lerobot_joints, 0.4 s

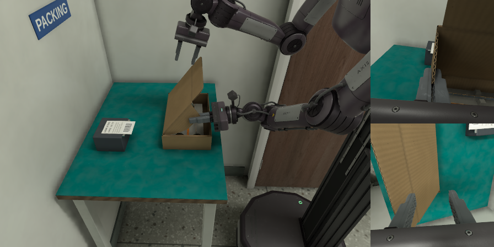R joints 21 4 -20 99 12 -103 90, 563 -143 300, 27 -5 -96, 96 13 26, 50. L joints 18 -3 -86 46 78 -23 43, 515 7 142, 98 16 -14, 16 -99 3, 2. Torso joints 930. Base. Camera 425 685 685, 13 -76 -64, -99 -16 -1
{"right_j1.pos": 20.7, "right_j2.pos": 4.2, "right_j3.pos": -19.8, "right_j4.pos": 98.8, "right_j5.pos": 12.3, "right_j6.pos": -103.5, "right_j7.pos": 90.2, "right_grip.pos": 46, "left_j1.pos": 17.8, "left_j2.pos": -3.5, "left_j3.pos": -86.5, "left_j4.pos": 46.3, "left_j5.pos": 77.6, "left_j6.pos": -23.2, "left_j7.pos": 42.8, "left_grip.pos": 2, "t1.pos": 930.0, "forward.pos": 0.0, "left.pos": 0.0, "turn_left.pos": 0.0}

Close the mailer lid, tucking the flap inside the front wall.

{"right_j1.pos": 18.9, "right_j2.pos": 4.8, "right_j3.pos": -20.1, "right_j4.pos": 100.1, "right_j5.pos": 12.5, "right_j6.pos": -102.8, "right_j7.pos": 90.2, "right_grip.pos": 46, "left_j1.pos": 17.9, "left_j2.pos": -3.6, "left_j3.pos": -86.4, "left_j4.pos": 46.1, "left_j5.pos": 77.5, "left_j6.pos": -23.1, "left_j7.pos": 43.2, "left_grip.pos": 1, "t1.pos": 929.9, "forward.pos": 0.0, "left.pos": 0.0, "turn_left.pos": 0.0}
